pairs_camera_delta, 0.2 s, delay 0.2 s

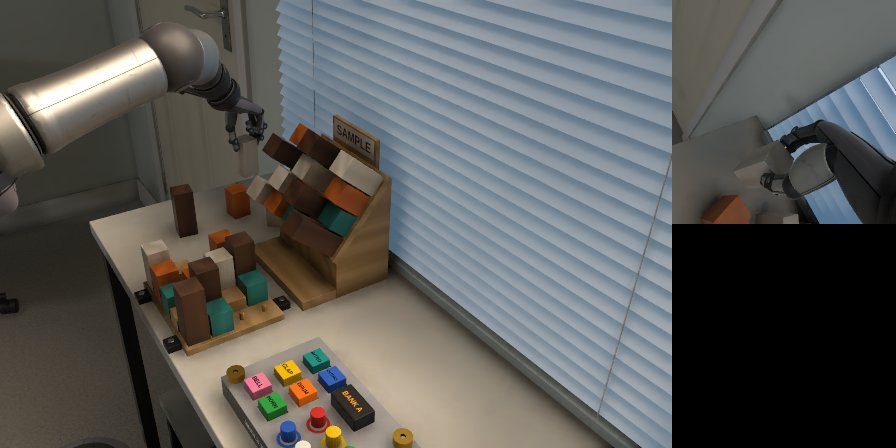R -182 -164 1317, 0 86 51, 68 -38 63, 31, tips 13 16 104, 20 60 105, 5 60 105, -8 34 51. Base. Camera 1390, 0 -86 -51

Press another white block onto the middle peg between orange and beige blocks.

position x=-20 y=-1 z=-89 rotation rx=+0.1 ry=-14.5 rz=-8.8 grip=-15 thumb thumb_x=+1 thumb_y=+16 thumb_z=-4 index index_x=-1 index_y=-8 index_z=-2 middle middle_x=+0 middle_y=-9 middle_z=-3 ring ring_x=+0 ring_y=+0 ring_z=-2
